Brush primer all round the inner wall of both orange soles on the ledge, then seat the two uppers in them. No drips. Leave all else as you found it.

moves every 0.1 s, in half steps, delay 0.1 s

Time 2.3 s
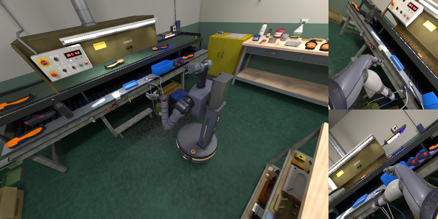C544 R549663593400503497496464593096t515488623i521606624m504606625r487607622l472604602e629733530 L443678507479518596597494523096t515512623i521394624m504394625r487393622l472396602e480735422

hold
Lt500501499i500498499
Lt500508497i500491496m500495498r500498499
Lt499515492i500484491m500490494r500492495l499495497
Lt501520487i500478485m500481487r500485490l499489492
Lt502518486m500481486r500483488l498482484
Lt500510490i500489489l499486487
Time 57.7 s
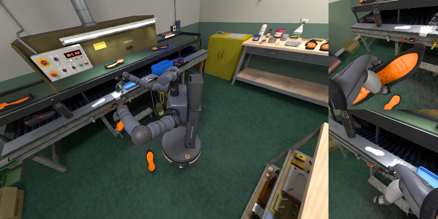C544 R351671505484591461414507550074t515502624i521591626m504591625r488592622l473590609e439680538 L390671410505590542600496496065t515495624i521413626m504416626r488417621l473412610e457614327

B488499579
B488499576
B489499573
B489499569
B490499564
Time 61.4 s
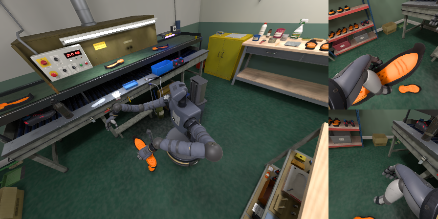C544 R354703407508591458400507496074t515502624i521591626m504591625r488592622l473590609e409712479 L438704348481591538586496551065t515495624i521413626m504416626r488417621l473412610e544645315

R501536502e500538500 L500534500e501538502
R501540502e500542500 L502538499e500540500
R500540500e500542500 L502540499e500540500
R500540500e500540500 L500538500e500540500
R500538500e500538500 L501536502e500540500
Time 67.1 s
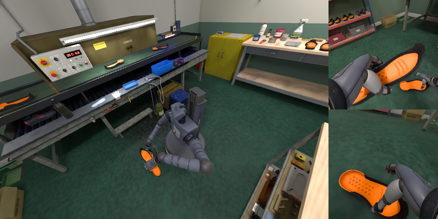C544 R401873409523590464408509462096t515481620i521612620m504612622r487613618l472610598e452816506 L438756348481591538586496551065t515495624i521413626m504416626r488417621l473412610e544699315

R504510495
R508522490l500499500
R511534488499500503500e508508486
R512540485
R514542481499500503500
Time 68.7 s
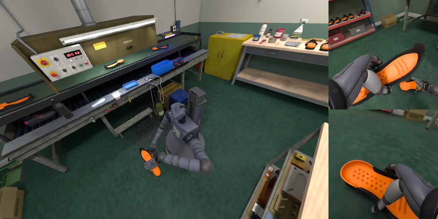C544 R407893401520591463408504461096t515481620i521612620m504612622r487613618l473607600e459822494 L438756348481591538586496551065t515495624i521413626m504416626r488417621l473412610e544699315

hold
Rt500505502i500493503m500495502r500496503
R500502500t500502500i500492503m500494501r500493502
Rm500495501r500493501
Rr500493501
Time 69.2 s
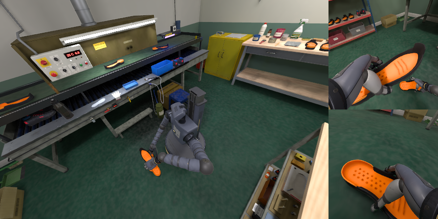C544 R407893401520591463408504461096t516483621i521605624m504606625r488609621l472604602e459822494 L438756348481591538586496551065t515495624i521413626m504416626r488417621l473412610e544699315

Ri500495501m500494501r500496501
Ri500494500r500493501
Rm500495500
Ri500496500m500496500
Ri501500500m500496500r499494500
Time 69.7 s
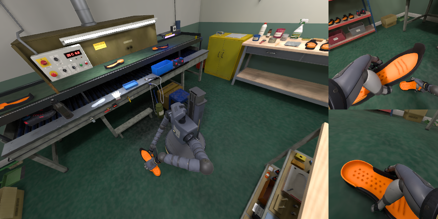C544 R407893401519591462408503461096t515483620i521597625m504598626r488603621l472603603e459822494 L438756348481591538586496551065t515495624i521413626m504416626r488417621l473412610e544699315

Rm500495500r499494500
Rr499494501
Rt500503501i499498500m501500500r499491501l500499501
Rt500510503i499494501m500499500
Rt500517504i499491501m500497500r499493501
Rt500517504i500490501m500495500r499496500
Rt499516503i500488501m500492500r500498500l499502499
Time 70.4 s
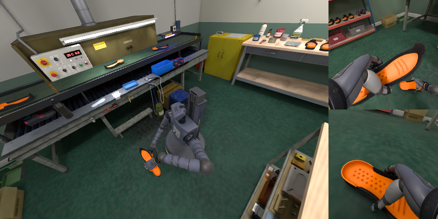C544 R407893401519591462408504461094t516487622i521597625m504597625r488596621l472602603e459822494 L438756348481591538586496551065t515495624i521413626m504416626r488417621l473412610e544699315

Rt498513503
Ri500487501r500497501
Rt497511502l500499500
hold
Rt498517504i500484500m500489499l500501500
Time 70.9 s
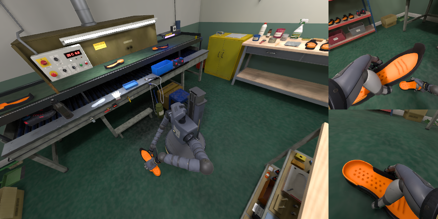C544 R407893401519591463408504461090t515489623i521594625m504593626r488595621l472603603e459822494 L438756348481591538586496551065t515495624i521413626m504416626r488417621l473412610e544699315

R503500501t499519504l500504498
R503492501
R501478502
R496458500t502518504m500493500r500498500l500498501
R492442503
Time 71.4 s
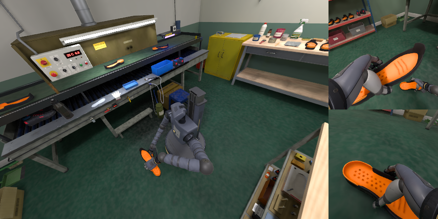C544 R407890401520591463408504461084t513491624i521590625m504590625r488593622l472607601e459822496 L438756348482591538586496551065t515495624i521413626m504416626r488417621l473412610e544699315

R487426509500502500500
R482414516t502515503r500498500l500501499
R480408517500502500500e472478534
R479408518
R479408518499502498500t502513503i499488500m500494499r500498500l500501499
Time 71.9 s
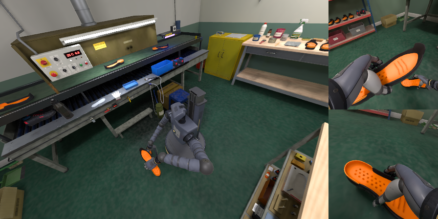C544 R403869405519591462407504463079t514494625i521589626m504588626r488591622l472605601e453817505 L438756348481591538586496551065t515495624i521413626m504416626r488417621l473412610e544699315

R479408518499504498500
R479408518
R479410518500502500500
R479410518500502500500t500513500i500494499m500496499r500498500
R480412520500502500500t500510499i500496499m500497500
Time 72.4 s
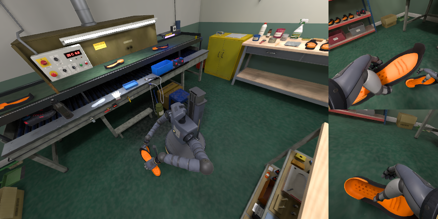C544 R398846409518590461406504465060t516505627i520578626m504582625r488589622l472606600e447812509 L438756348481591538586496551065t515495624i521413626m504416626r488417621l473412610e544699315

R482424516500502500500t499489497i501495500m500496501r500496500l500497503
R489458509t499487498m500496501r500495500
Rt499491498i500497501m500496501
Rt500499499i500495500m500495500r500495500l500498501
R500500500i500495500m500495500r499495500l500498501
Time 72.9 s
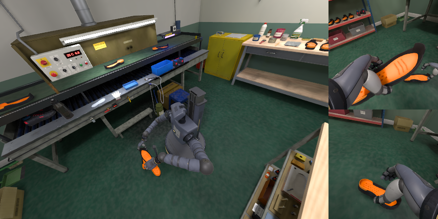C544 R394831413518590461406504467057t515502625i521571626m504576626r488583622l472603603e442808511 L438756348481591538586496551065t515495624i521413626m504416626r488417621l473412610e544699315

Rt500503500i500494500m500494500r499495500
Rt500504500i500495500m500494500r500495500l500501500
Rt500504500i500495500m500494500r500495500l500501500
Rt500504500i500494500m500494500r500495500
Rt500504500i500494500m500494500r500494500l500496502
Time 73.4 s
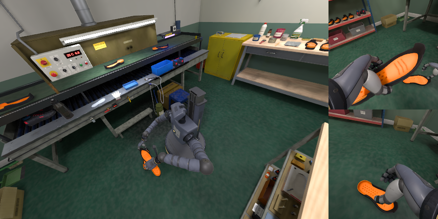C544 R394831413518590461406504467044t515506625i521563626m504567626r487575622l472602603e442808511 L438756348481591538586496551065t515495624i521413626m504416626r488417621l473412610e544699315

Rt500505500i500494500m500494500r500494500l500499501
Rt500505500i500494500m500494500r500494500
Rt500505500i500494500m500494500r500494500
Rt500506500i500494500m500494500r500494500l500496502
Rt500506500m500494500r500494500l500496502
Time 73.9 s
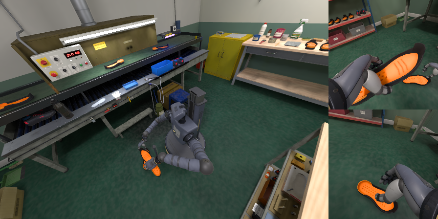C544 R394831413518590461406504467028t515513625i521554626m504558626r488566622l472600605e442808511 L438756348481591538586496551065t515495624i521413626m504416626r488417621l473412610e544699315

Rt500506499i500497499m500494499r500494500l500496502
Rt500507499m500495499r500494500l501496502
Rt500506500r500494500l501496502
Rt500505500r500494500l501496502
Rt500505500r500494500l500496501
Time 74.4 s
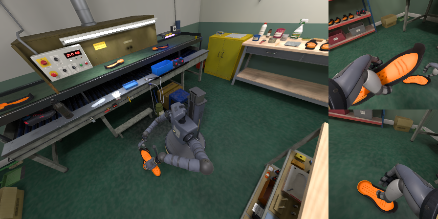C544 R394831413518590461406504467014t515521624i521550625m504551625r488558622l472594608e442808511 L438756348481591538586496551065t515495624i521413626m504416626r488417621l473412610e544699315

Rt500505500r500495499l500495501
Rt500505500l500494501
Rt500505500l500494500
Rt500505500r500499500l500495500
Rt500505500l500496500
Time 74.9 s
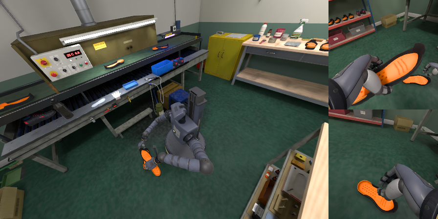C544 R394831413518590461406504467007t515528624i521550625m504551625r488552621l472585609e442808511 L438756348481591538586496551065t515495624i521413626m504416626r488417621l473412610e544699315

Rt500505500l500495500
Rt500504500i500501500m500502500r500502500l500492500
Rt500494500i500516500m500514501r500512500l500490500
Rt500485500i500522500m500524500r500524501l500499500
Rt500479500i500526501m500527501r500526501l501509500
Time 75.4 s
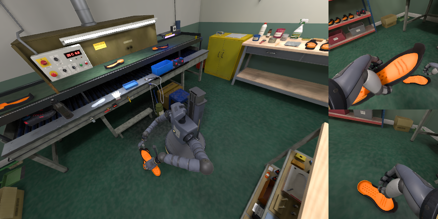C544 R394831413518590461406504467005t515534624i521553625m504554625r488554621l472575609e442808511 L438756348481591538586496551065t515495624i521413626m504416626r488417621l473412610e544699315

Rt500475500i500525501m500525500r500526500l500519499
Rt500473500i500528500m500524500r500527499l500522496
Rt500476499i500522499m500525499r500522500l500519493
Rt500474494i500527493m500529494r500526494l500522487
Rt500476490i500525488m500530487r500529487l499521485
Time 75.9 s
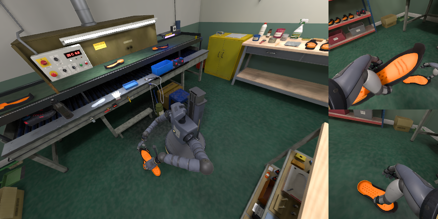C544 R394831413518590461406504467083t515497625i521596626m504595626r487596622l472597606e442808511 L438756348481591538586496551065t515495624i521413626m504416626r488417621l473412610e544699315

Rt500475486i500530482m500525485r500528483l497521483
R500504500t500488494i500507497m500502500r500504499l499503498
R499526498504500502500t501506503i500493505m500491507r500493506l500496504
R497552495508502505500r500488509l501492507
R495578492509502506500
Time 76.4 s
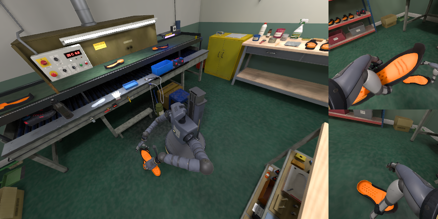C544 R394833413517591462406504467096t516471615i521621616m504619618r487620614l471615595e443808510 L438756348481591538586496551065t515495624i521413626m504416626r488417621l473412610e544699315

R495596492510502508500t501504502
R493604493513502509500t500502501
R492602491513504509500
R495602492513504509500t498500500
R495600492513502509500
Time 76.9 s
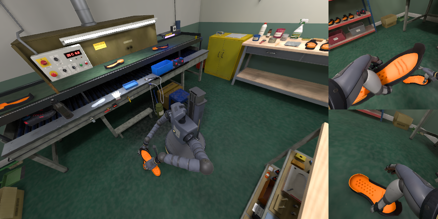C544 R392862410509596473405501470096t516481620i521613620m504613622r487614618l472611598e450816502 L438756348481591538586496551065t515495624i521413626m504416626r488417621l473412610e544699315

R496590490509502506500e512516464
R498580489506502506500
R498568489
R501560490
R501552490501500502500
